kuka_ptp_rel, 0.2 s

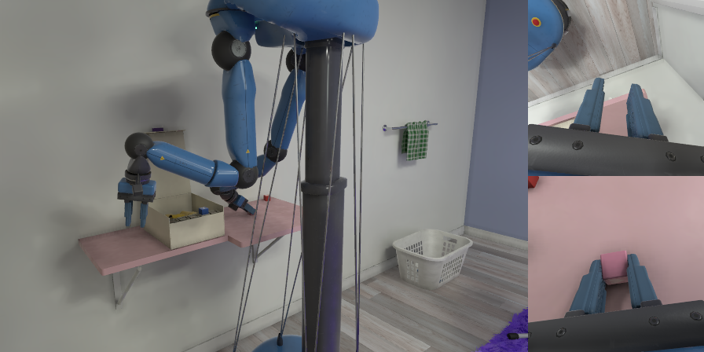R joints -13 11 53 -40 -95 -50, 390 -293 24, -26 -72 -64, -94 34 1, 29. L joints 60 -10 126 10 -110 -106, 263 456 211, 19 0 -98, 75 64 15, 30. Torso joints 824. Base. Camera -609 1116 556, 53 -82 -21, -84 -54 -1

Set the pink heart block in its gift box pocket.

R: PTP_REL {A1 0.39, A2 -1.09, A3 2.71, A4 0.39, A5 -0.46, A6 -1.25}
R: GRIP(19.3)
L: PTP_REL {A1 0.04, A2 -0.03, A3 0.05, A4 0.02, A5 -0.01, A6 -0.04}
